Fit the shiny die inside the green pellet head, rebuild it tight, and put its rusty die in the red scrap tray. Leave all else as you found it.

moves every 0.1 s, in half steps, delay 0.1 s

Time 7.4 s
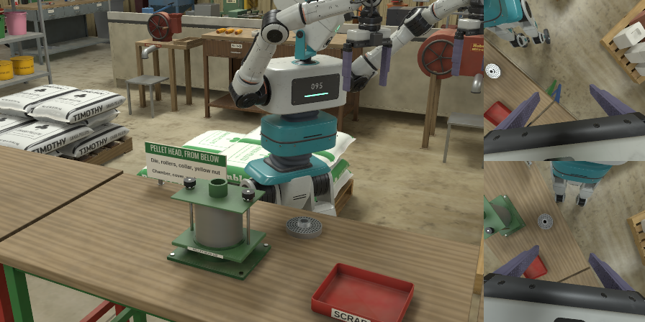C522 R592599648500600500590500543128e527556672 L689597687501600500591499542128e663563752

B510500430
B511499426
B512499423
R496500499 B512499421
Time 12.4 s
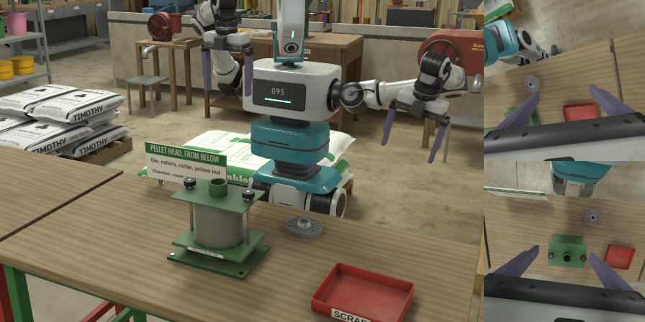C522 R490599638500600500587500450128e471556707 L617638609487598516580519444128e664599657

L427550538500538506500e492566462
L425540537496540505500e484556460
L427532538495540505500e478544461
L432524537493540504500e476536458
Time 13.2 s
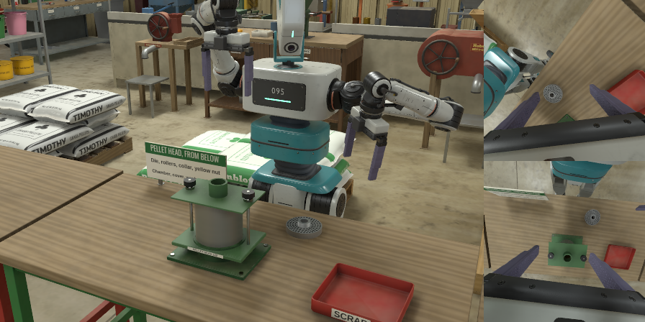C522 R490599638500600500587500450128e471556707 L587654626493599515533516407128e656619640

L463506527488530499500e469500469
L471504523488528499500e472498474
L476504520490524497500e475492477
L483504518492520498500e480492482
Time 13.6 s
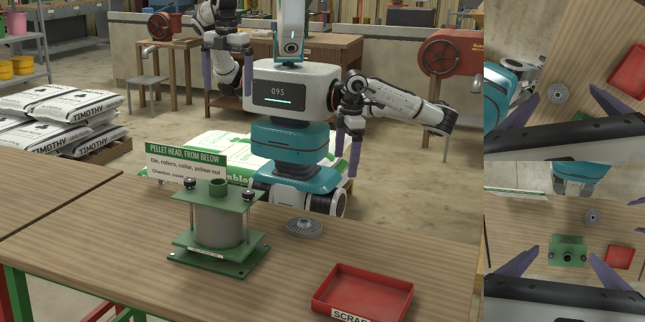C522 R490599638500600500587500450128e471556707 L579656632497600506510506401128e649620633

L488502513494516498500e485494487
L492500508494510498500
L495500505496506499500
hold
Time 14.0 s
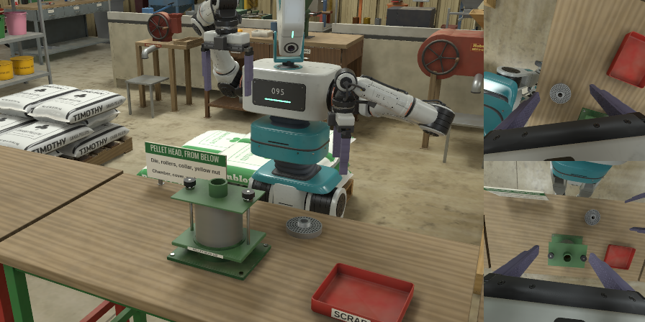C522 R490599638500600500587500450128e471556707 L576656635500600501497501400128e645618629

hold
L500500500
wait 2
R490522493500516500460e483512495 L475500487500518500460e480492484
R475546485500536500460e471518492 L447498473500540500460e455484467
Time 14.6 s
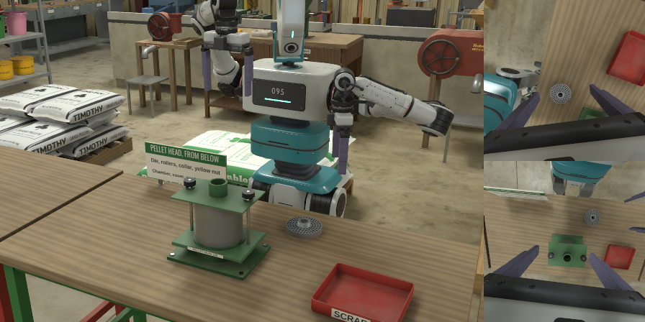C522 R490599638500600500587500450128e471556707 L575657635500600500496500400128e644619629

R461566477500558500460e467520491 L423498462500562500460e437474459
R458578472500574500500e464524488 L411498454499578502500e426466459
R458582472500582500460e461532485 L408498451499588502460e425462464
R458582472500588500464e465534484 L410498452498594501460e423464470
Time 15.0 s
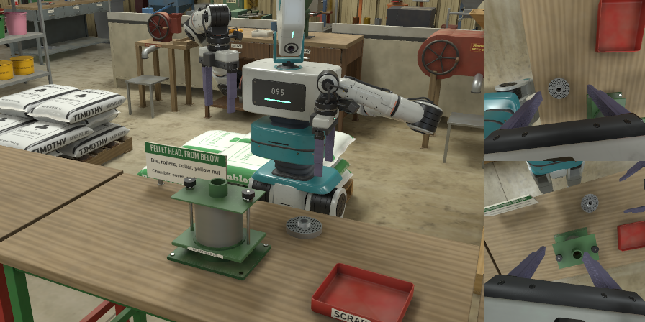C522 R483612633500600500559500420088e464560704 L560656627501600501454501411105e631613620

R456580471498590499500e465536484 L409498454497596503464e423472477
R458578474498590499500e464542482 L411498454499596504500e420486480
R458580474500590500500e472540482 L413496455499594502500e419492484
R458582472499590502500e475542478 L412498457499596502500e420482490
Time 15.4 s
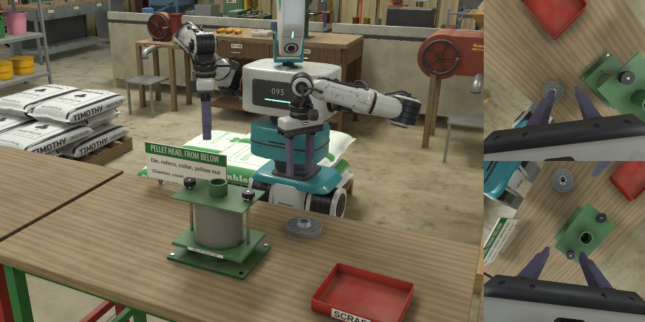C522 R474628628500600500504500400075e456569700 L543656618501600501410501456053e613607615

R456582471499586502500 L409498454499596504500e416482495
R458578474498576499500 L408498451499594504500
R467562478498556499500 L408498451499590504500
R477542485500536500500 L411500454499582502500
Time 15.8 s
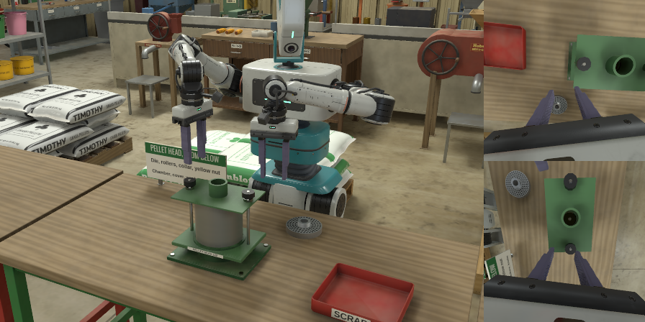C522 R464649621500600500436501423052e452578695 L521655606501600501406501535052e593604613

R490522493499518502500 L427500465499562502500
L449500475499540504500
L475500487497520503500
L491500495498506501500
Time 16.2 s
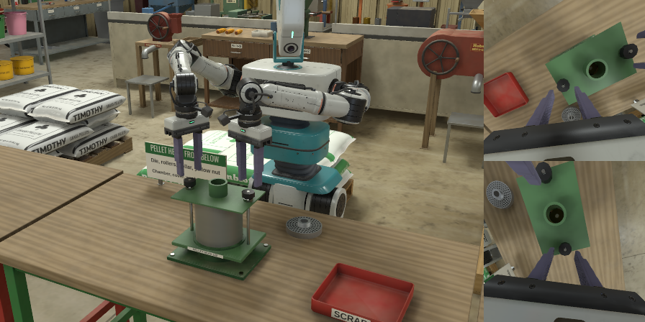C522 R461655619500600500424500435052e452581693 L505654598501600501433500574052e575604616

hold
L500500500
hold
hold
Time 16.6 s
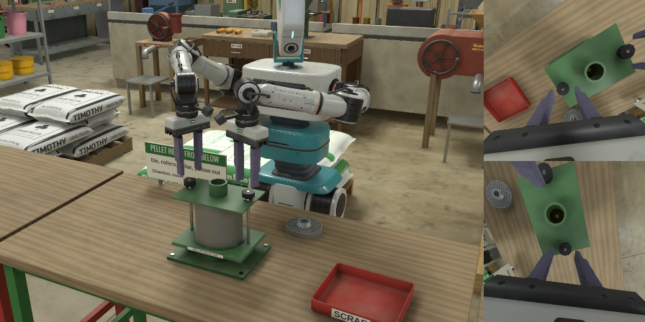C522 R461655619500600500424500435052e452581693 L504654597500600500435500576052e574604616

hold
R499520496 L503520497
R498538493 L504540495
R499540496 L504542495e512514495
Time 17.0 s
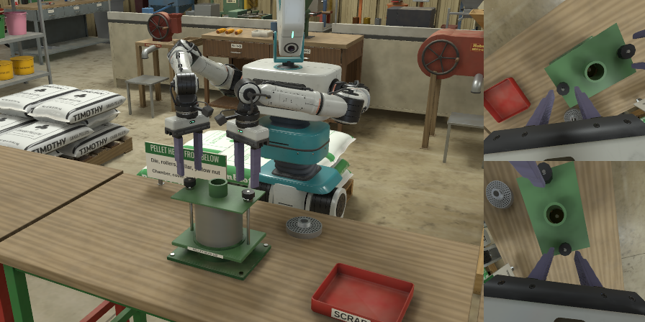C522 R461655619500600500424500435052e452582693 L504655597500600500435500576052e575605616

R500532500 L501534498
R499524502 L499522502
R500518500500500500460 L500516500500498500460
R500508500500500500460 L501508498500498500460
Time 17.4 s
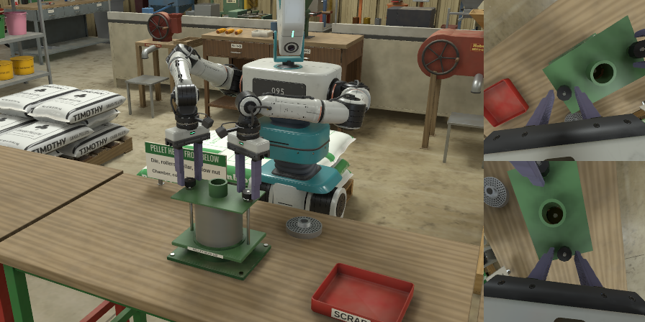C522 R461663618500600500424500435052e450584692 L505664597500600500435500576052e576608615

R500502500500500500460 L500504500500500500460
L500500500500500500460
L500500500500500500490
L500500500500500500490
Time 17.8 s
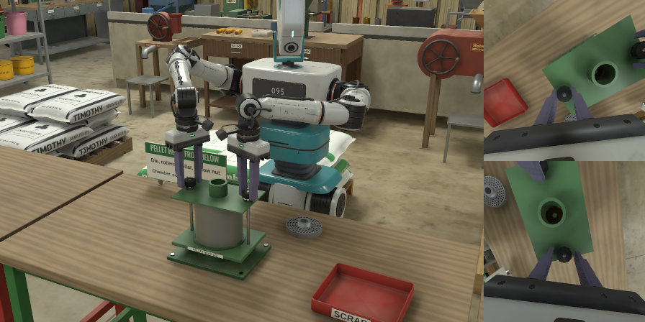C522 R461665618500600500424500435052e450585692 L505665596500600500435500576034e576609615

L500500500500500500490
R500498500500500500465
R500498500500492500500 L500500500500492500500
R500498500500452500500e498504501 L500500500500454500500
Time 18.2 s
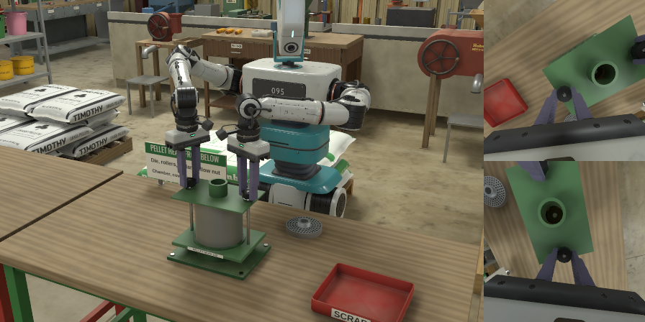C522 R461665618500600500424500435034e450585692 L505665596500600500435500576034e576609615

R500498500500410500500 L500500500500410500500
R500498500500394500500e489512501 L500498500500392500500e502494501
R500498500500390500500 L500498500500388500500
R500498500500388500500e492512500 L500498500501388498500
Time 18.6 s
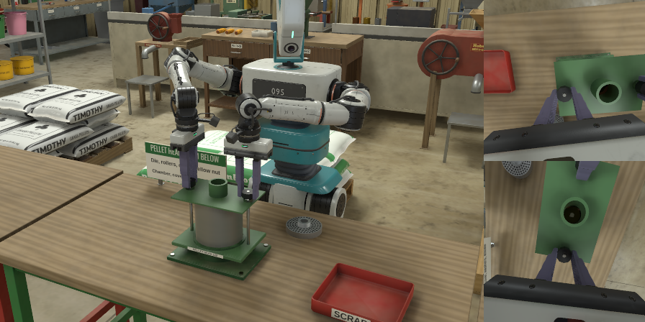C522 R461665618500600500470500404034e449587692 L505665596500600500404500529034e577609615

R500498500500388500500 L500498500501388498500
R500498500500390500500 L500498500501388498500e499494502
R500498500500390500500 L500498500501388498500
R500498500500388500500e494512498 L500498500502388499500
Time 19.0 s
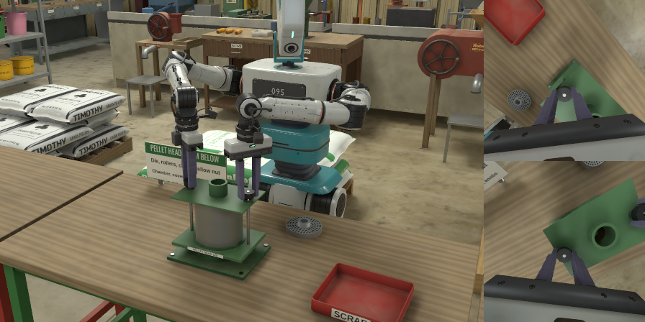C522 R461665618500600500552500415034e446590692 L505665596500600499415499447034e577608615

R500498500500388500500 L500498500502388499500
R500498500500388500500e497510497 L500498500502390499500e498492501
R500496500500388500500 L500498500502390499500
R500496500500390500500 L500498500502388499500
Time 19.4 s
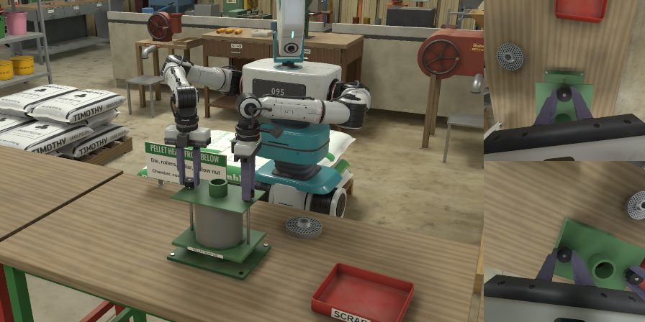C522 R461665618500600500599500483034e445593692 L505665596500600499484499401034e577608615

R500496500500390500500e499508498 L500496500502388501500e498494499
R500496500500388500500 L500496500502388501500
R500496500500388500500 L500496500502388501500
R500496500500388500500e501504498 L500496500502388501500e500494500
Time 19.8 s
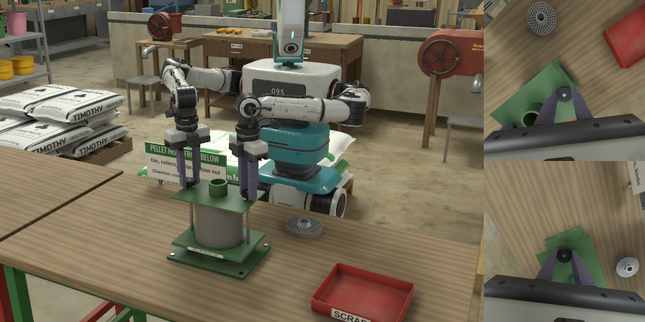C522 R461664618501600500578500563034e444596692 L505665596500600499563499423034e577607615

R500496500499390502500 L500496500502388501500
R500496500499390502500 L500496500502388501500
R500496500500388500500 L500496500502388501500e504494501
R500496500500388500500 L500496500502388501500
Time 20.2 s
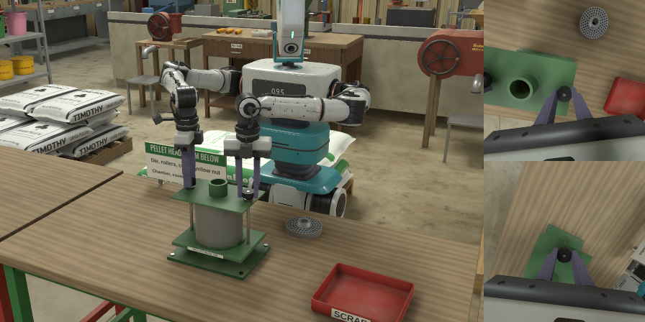C522 R461664618501600500505500600034e443598692 L505665596501600499600499497034e577606615

R500496500500388500500e500502500 L500496500502388501500
R500496500500388500500 L500496500502388501500
R500494500500388500500 L500496500501388502500e502488501
R500494500498390499500 L500494500499388502500
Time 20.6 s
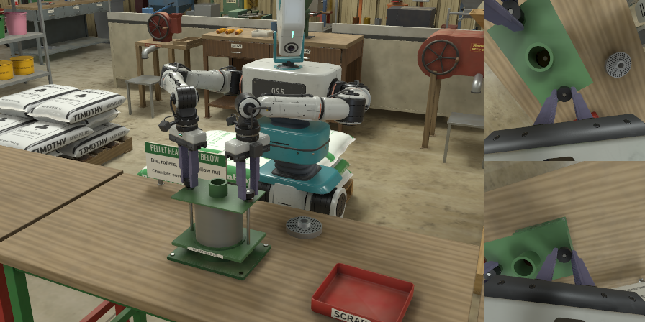C522 R461664618500600500427500569034e443600691 L505665596501600500568500573034e577605615

R500494500498398499500e498500501 L500494500500396500500
R500494500500436500500 L500494500500436500500
R500494500500478500500 L500494500499478502500
R500494500498496499500
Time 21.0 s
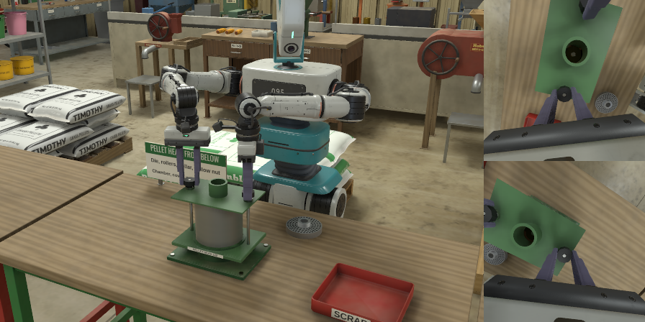C522 R461664618500600500400500509034e443601691 L505665597501600500507500600034e577603616

hold
hold
R500494500500500500518 L500494500500500500518
hold
